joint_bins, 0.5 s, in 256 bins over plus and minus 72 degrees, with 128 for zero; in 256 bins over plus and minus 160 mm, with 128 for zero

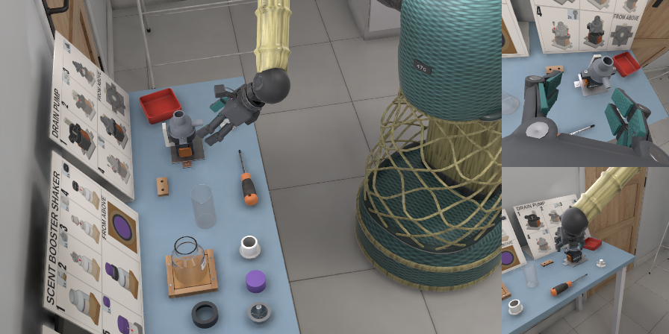R joints 142 11 30 103 -80 -72 -54, 794 -196 161, 33 -62 -71, -88 -48 1, 85. Torso joints 487. Camera 1584 916 1433, -43 -53 -73, -73 68 -6

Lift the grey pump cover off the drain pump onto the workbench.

146 157 114 151 91 166 91 195 127
